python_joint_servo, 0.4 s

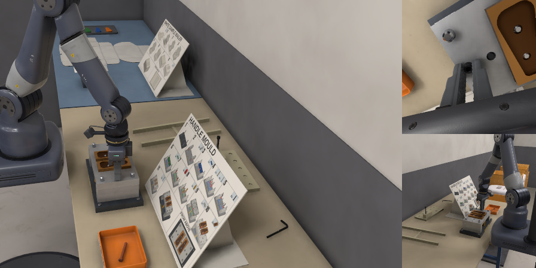R joints 35 31 115 0 33 156, 327 -185 106, 0 0 -100, 19 98 0, 12. Torso joints 595. Base. Camera 159 -1294 899, 32 81 -49, 94 -32 7
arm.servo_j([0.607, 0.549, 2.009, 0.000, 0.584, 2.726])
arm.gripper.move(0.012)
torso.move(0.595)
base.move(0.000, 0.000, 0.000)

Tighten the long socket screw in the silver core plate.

arm.servo_j([0.606, 0.548, 2.008, -0.006, 0.586, 2.207])
arm.gripper.move(0.027)
